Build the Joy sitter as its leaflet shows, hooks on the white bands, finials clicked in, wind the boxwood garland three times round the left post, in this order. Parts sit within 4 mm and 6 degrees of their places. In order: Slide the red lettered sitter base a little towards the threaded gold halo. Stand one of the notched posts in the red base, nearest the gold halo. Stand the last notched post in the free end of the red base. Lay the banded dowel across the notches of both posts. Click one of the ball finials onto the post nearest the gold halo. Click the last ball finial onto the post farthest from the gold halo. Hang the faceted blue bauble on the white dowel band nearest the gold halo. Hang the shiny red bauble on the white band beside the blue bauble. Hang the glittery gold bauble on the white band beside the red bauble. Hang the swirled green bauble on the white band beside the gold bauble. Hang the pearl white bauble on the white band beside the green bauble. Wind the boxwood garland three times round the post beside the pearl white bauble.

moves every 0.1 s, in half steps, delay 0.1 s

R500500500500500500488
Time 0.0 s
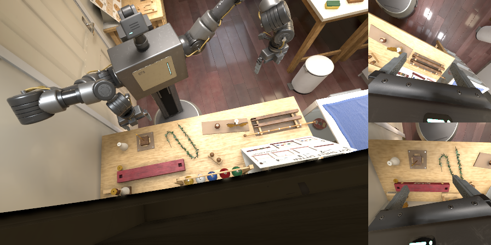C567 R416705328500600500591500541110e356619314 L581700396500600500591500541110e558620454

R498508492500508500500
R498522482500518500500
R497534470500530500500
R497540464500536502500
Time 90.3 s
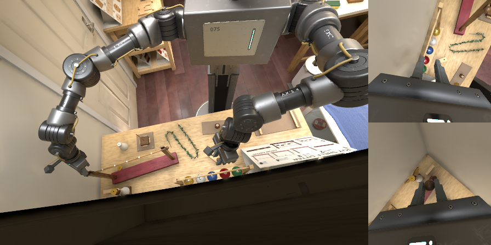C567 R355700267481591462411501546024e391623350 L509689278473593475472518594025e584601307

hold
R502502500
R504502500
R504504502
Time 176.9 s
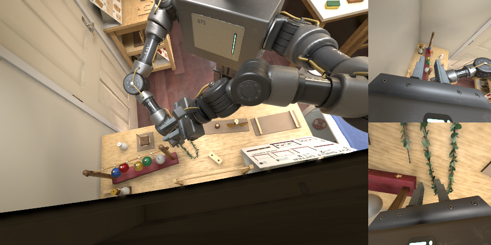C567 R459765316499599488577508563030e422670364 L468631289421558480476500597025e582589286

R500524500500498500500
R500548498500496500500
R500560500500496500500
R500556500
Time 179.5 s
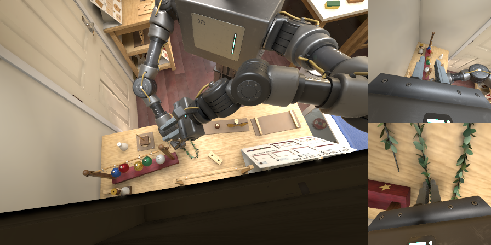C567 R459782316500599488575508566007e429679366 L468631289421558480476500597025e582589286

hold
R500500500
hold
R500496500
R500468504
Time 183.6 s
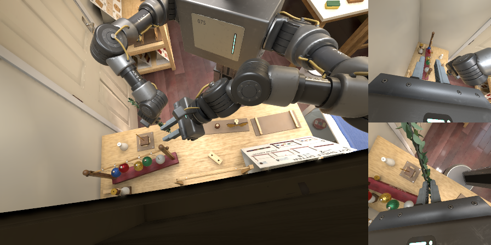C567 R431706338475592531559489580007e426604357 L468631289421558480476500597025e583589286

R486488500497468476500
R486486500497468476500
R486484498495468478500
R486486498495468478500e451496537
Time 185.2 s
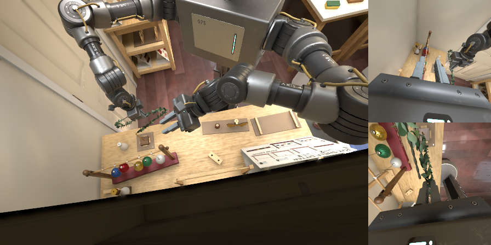C567 R423699337513599501464504593007e394599386 L462644300417551477471495596025e574594284

R512516510482468488500 L483580558509484526500e422568488
R512516512480468488500 L495584548511484526500e438600483
R510512510484474490500e469528535 L501574534509488522500e464616479
R506510506486480494500e475530529 L503560522508492516500e495620478
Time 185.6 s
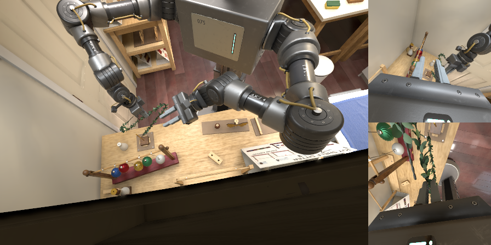C567 R425702339522597493445519582007e389603393 L459660312412538471463482591025e558607281

R506508506490484496500e479528524 L504550518506494512500e516634482
R504506506490486496500e481524524 L506546520508494512500e538680491
R504504506492488496500 L504536520506494510500e550712507
R502504504492490496500 L504528514506496508500e557726535
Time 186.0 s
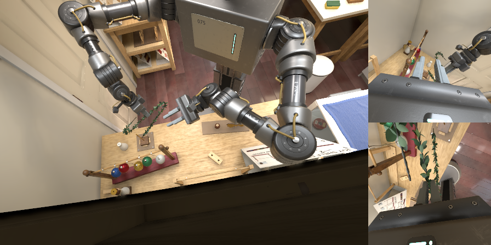C567 R426704340526596488437526573007e384608398 L459671316411532469460474588025e559635278

R502504504492490498500 L504520508504496508500e552728567
R502504506494492498500 L506520506504496508500e544720597
R502502506494492498500 L506522504502496508500e529696617
R500504506494492498500 L504522500502496508500e519660622
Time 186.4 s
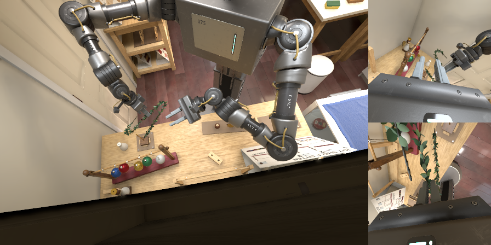C567 R426704341529595485433531568007e382610401 L460677319410530468459469586025e569678289

R500506506492490498500 L504526500504494508500e513634624
R502506508488484496500 L506544508508492514500e517628646
R502508512482478496500 L510570516514488518500
R500508516476474495500 L515590522518484518500
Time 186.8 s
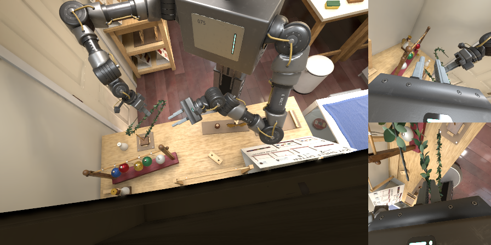C567 R426706342532593482428537559007e381612404 L462685320410526466458462582025e572706313

R498508518474472495500 L517596526518484518500
R498508518472470495500 L515600530520484518500
R496508516472470495500 L515602530522484519500
R494506514472472497500 L513600530524484517500
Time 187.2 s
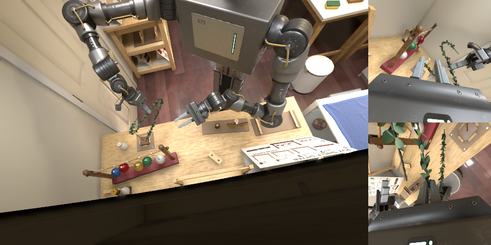C567 R426707346540588472420548536007e376617414 L465705326411520459455446571025e582720337

R492504516472474497500 L513600532524484517500e526516565
R492502516470474499500e489534558 L511586530520486512500
R490500516470474499500e491536558 L507572526512490508500
R490500516470476499500 L504546518506496504500
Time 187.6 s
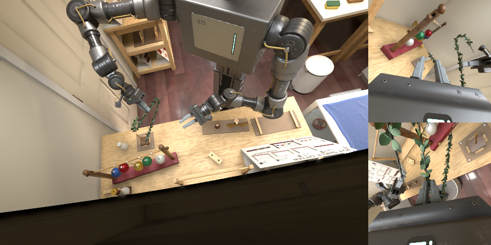C567 R424708349546581464416553510007e374623426 L467723332414518453454432558025e587723351

R488498514468476501500
R488498512468476501500 L500502500502500500500
R488496512468478503500
R488496514468478503500
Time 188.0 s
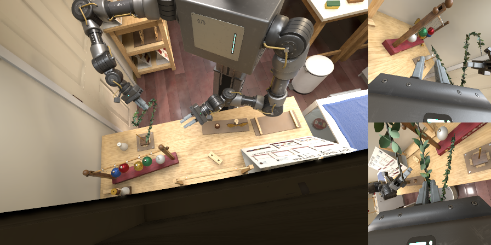C567 R421708352553571454416551481007e372629439 L467727333414517452455430556025e588724354

R488494514466478503500
R486494512466480505500
R484494512466482505500 L500500500
R486492512466482505500
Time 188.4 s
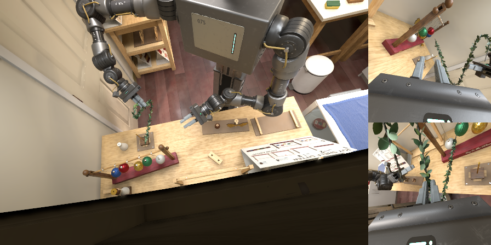C567 R419707354558563447418542461007e373631446 L467727333414518452455430556025e588724354

R486492512466482505500
R486492510468484505500
R488494510472486505500
R492496506482492504500
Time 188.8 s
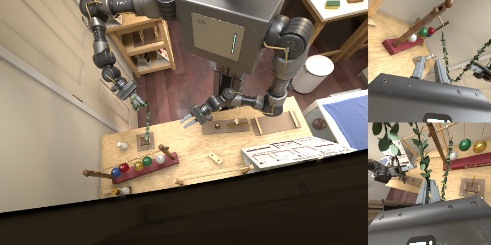C567 R416705356562552441423528443007e373634452 L467727333414518452455430556025e588724354

hold
hold
hold
hold
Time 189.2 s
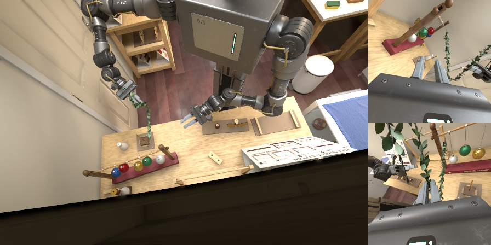C567 R415705357563549440424523439007e374635454 L467727333414518452455430556025e588724354

hold
hold
hold
hold
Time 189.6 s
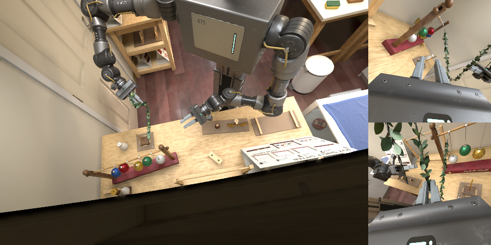C567 R415705357563549440424523440007e374635454 L467727333414518452455430556025e588724354

R502500500500500502500
hold
R500498500
hold
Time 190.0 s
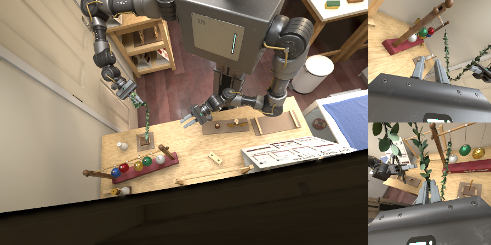C567 R415705357562550440424523440007e374635454 L467727333414518452455430556025e588724354

hold
hold
hold
hold
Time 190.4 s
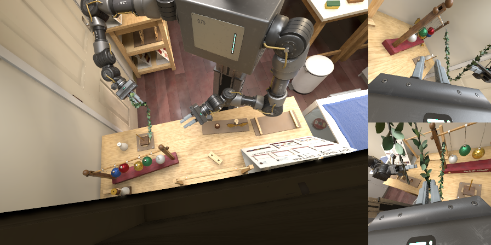C567 R415705357562550440424523440007e374635454 L467727333414518452455430556025e588724354

hold
hold
hold
hold
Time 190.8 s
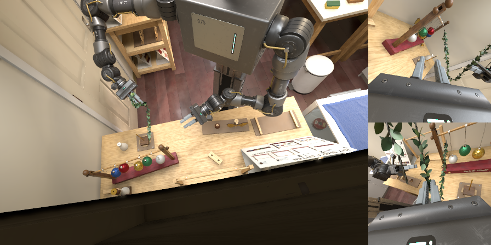C567 R415705357562550440424523440007e374635454 L467727333414518452455430556025e588724354

hold
hold
hold
hold
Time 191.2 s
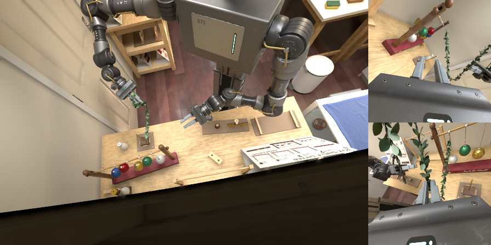C567 R415705357562550440424523440007e374635454 L467727333414518452455430556025e588724354

hold
hold
hold
hold
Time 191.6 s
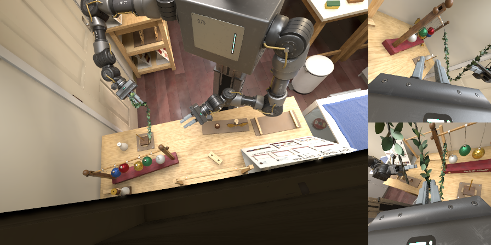C567 R415705357562550440424523440007e374635454 L467727333414518452455430556025e588724354

hold
hold
hold
hold
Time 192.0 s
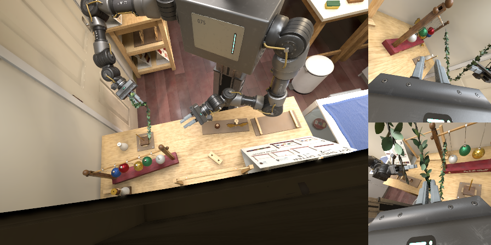C567 R415705357562550440424523440007e374635454 L467727333414518452455430556025e588724354

hold
hold
hold
hold
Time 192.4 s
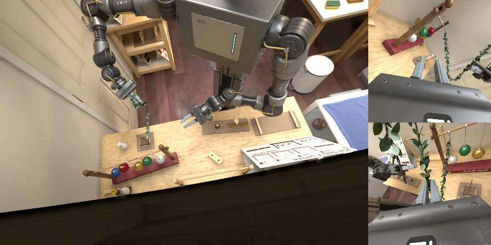C567 R415705357562550440424523440007e374635454 L467727333414518452455430556025e588724354

hold
hold
hold
hold
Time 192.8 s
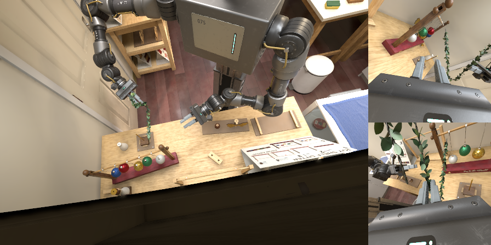C567 R415705357562550440424523440007e374635454 L467727333414518452455430556025e588724354

hold
hold
R504498496506498500500 L500500500500500500504
R508496490512496502500
R510492486516494504500
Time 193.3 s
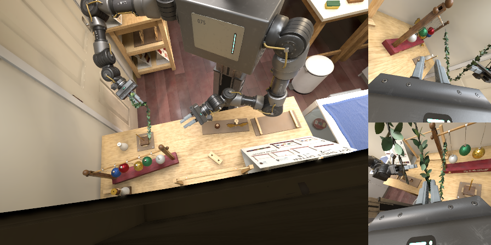C567 R415705357563551441424524440007e374634454 L467727333414518452455430556025e588724354

R510492486518492506500
R510492488518492506500
R508492486518494506500e497474456
R510492482516496504500e497472454
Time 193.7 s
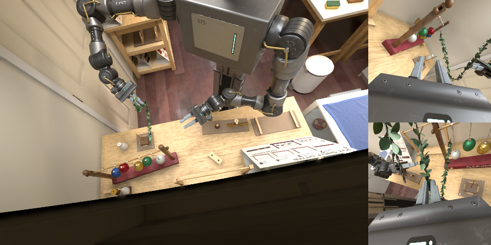C567 R417704354563559450426528439007e373631446 L467727333414518452455430556029e588724354

R513492474514496504500e499476448
R517492462
R519490452504498502500
R519492446
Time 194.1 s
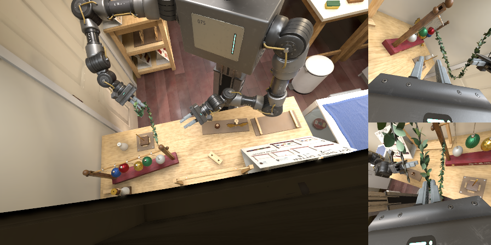C567 R420702349563565458427532440007e372627437 L467727333414518452455430556029e588724354

R519494444 L500500496502500502500
R521492438 L499496478508500508500
R524490431 L495492456518502512500
R528490423 L496488436524504517500
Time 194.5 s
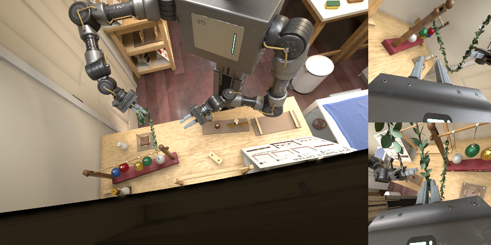C567 R424700338563566459427532440007e373626425 L467727332414517452456428554029e588724353

R530490419 L500486424528504521500
R530490417 L502484418529504523500
R530488419 L500484418530506521500
R530488419 L496482416530508521500
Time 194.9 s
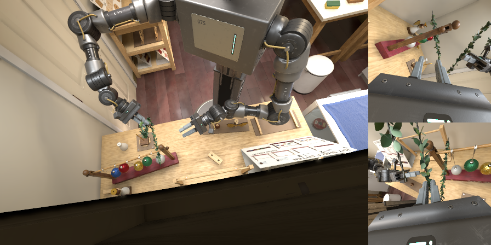C567 R429698322563566459427532440007e377626410 L467725318411513457468414541029e591720339

R530488417 L492482412530508521500
R528490417e536494425 L480484414530508521500
R528490419 L466486417528510521500
R526490425 L458488433524510517500
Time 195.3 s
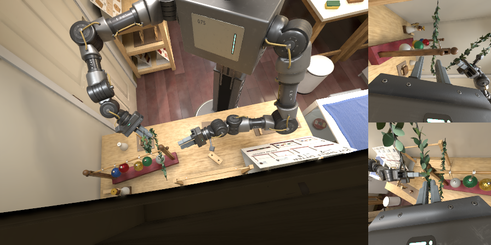C567 R435696305563566459427532440007e383626394 L464721300407508464483404523029e592713325

R521492440 L459494455520508512500
R513494464 L472496479512504506500
L488498494
hold
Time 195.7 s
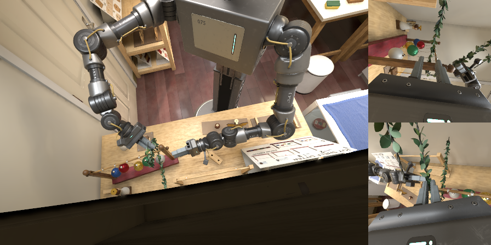C567 R440695292563566459427532440007e390626383 L457720290405503470493401510029e586710319

hold
hold
hold
hold
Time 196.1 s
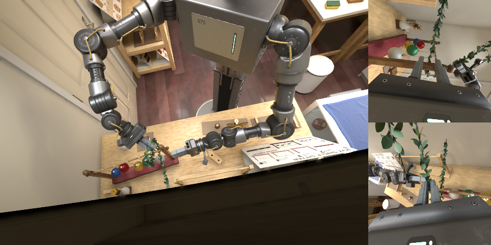C567 R440694293563566458427532440007e390626383 L457719290405504470493401510029e585710319

hold
hold
hold
hold
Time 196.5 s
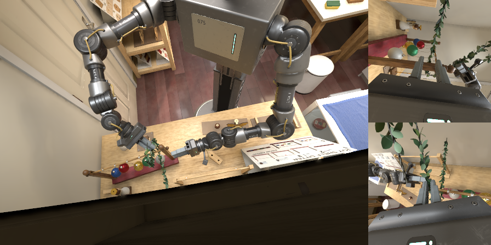C567 R440695292563566458427532440007e390626383 L457720290405504470493401510029e585710319

hold
hold
hold
hold
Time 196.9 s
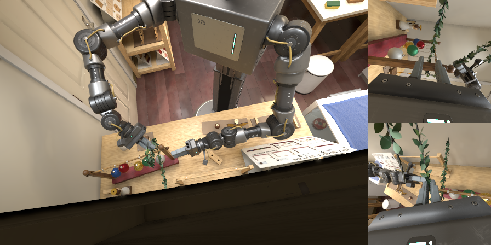C567 R440695292563566458427532440007e390626383 L457720290405504470493401510029e585710319

hold
hold
hold
hold
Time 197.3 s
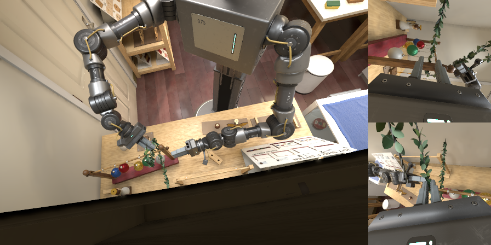C567 R440695292563566458427532440007e390626383 L457720290405504470493401510029e585710319

hold
hold
hold
hold
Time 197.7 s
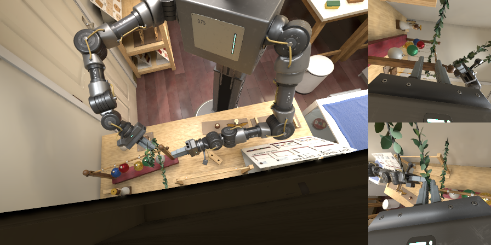C567 R440695292563566458427532440007e390626383 L457720290405504470493401510029e585710319

hold
hold
hold
hold
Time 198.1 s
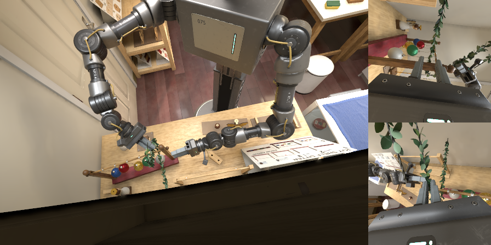C567 R440695292563566458427532440007e390626383 L457720290405504470493401510029e585710319

hold
hold
hold
hold
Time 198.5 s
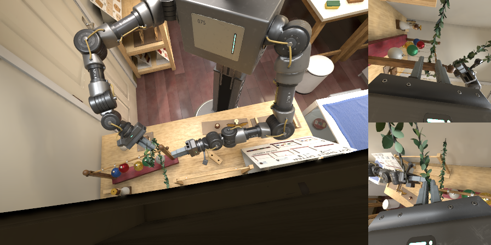C567 R440695292563566458427532440007e390626383 L457720290405504470493401510029e585710319

hold
hold
hold
hold
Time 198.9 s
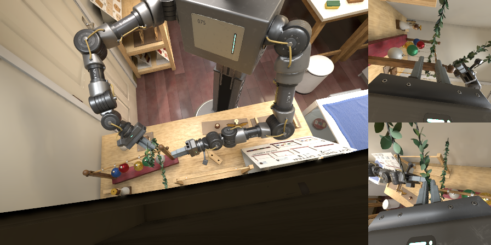C567 R440695292563566458427532440007e390626383 L457720290405504470493401510029e585710319

hold
L482500496
L462500491498500500500
L450498489
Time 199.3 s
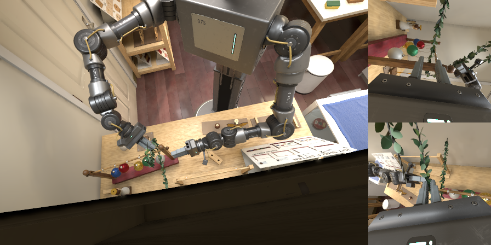C567 R440694292563566458427532440007e390626383 L456720290405504470493401510029e584710319

L448500487498500498500
L448498487498500498500
L450498489
L454498489498500500500
